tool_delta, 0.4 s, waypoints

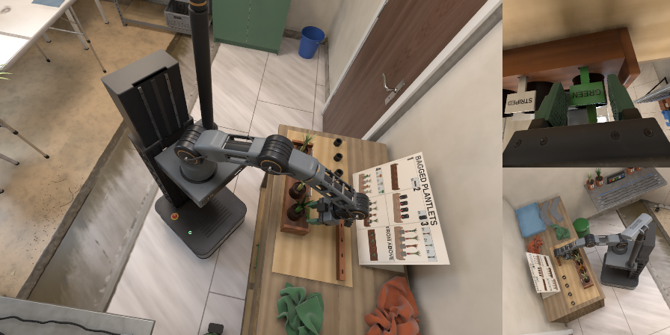R 338 862 270, -54 84 9, -16 1 -99, 55. Base. Camera 965, 10 88 47, 99 -11 0

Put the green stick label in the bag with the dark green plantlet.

R488505424500513500525 B500500500
